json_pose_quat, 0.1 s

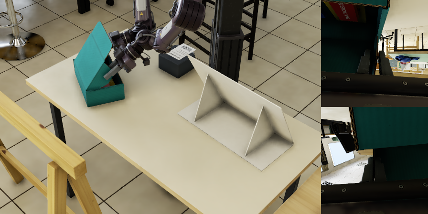R 479 78 115, 96 20 -18, -20 98 2, 2. L 438 292 134, 78 17 -60, -21 98 0, 16. Base. Camera 404 1811 1240, -9 -76 -65, -99 12 0
{"right": {"position": [0.479, 0.078, 0.115], "rotation": [0.636, -0.071, 0.765, 0.069], "gripper": 0.002}, "left": {"position": [0.438, 0.292, 0.134], "rotation": [0.443, -0.097, 0.890, 0.046], "gripper": 0.016}, "base": [0.000, 0.000, 0.000]}

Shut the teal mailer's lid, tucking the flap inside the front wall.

{"right": {"rotation": [0.640, -0.070, 0.762, 0.067], "gripper": 0.000}, "left": {"position": [0.417, 0.287, 0.149], "rotation": [0.442, -0.097, 0.891, 0.046]}}
